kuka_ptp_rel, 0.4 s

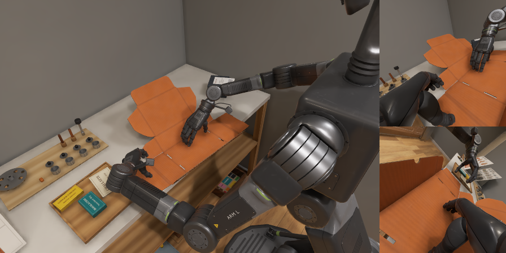R joints 58 24 -77 67 94 -49 -64, 512 -46 834, 13 3 -99, 2 100 3, 96, tips 15 -15 121, 21 106 124, 4 106 125, -13 107 122, -28 104 102. L joints 24 21 3 72 71 -72 -40, 528 239 881, 1 -48 -87, -82 50 -28, 75, tips 15 -2 124, 21 -92 125, 4 -93 125, -13 -92 121, -28 -95 107. Torso joints 380. Base. Camera -68 613 1639, 53 -56 -64, -75 -66 -5

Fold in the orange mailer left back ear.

R: GRIP(90.9)
L: PTP_REL {A1 15.19, A2 -4.39, A3 -1.94, A4 -28.07, A5 -0.41, A6 6.42, A7 -10.42}
L: GRIP(72.7)
L: SET_thumb({thumb_x -0.5, thumb_y 1.6, thumb_z 0.0})
L: SET_index({index_x 0.0, index_y 1.4, index_z 0.3})
L: SET_middle({middle_x 0.0, middle_y 2.0, middle_z 0.0})
L: SET_little({little_x -0.1, little_y 1.3, little_z 0.1})
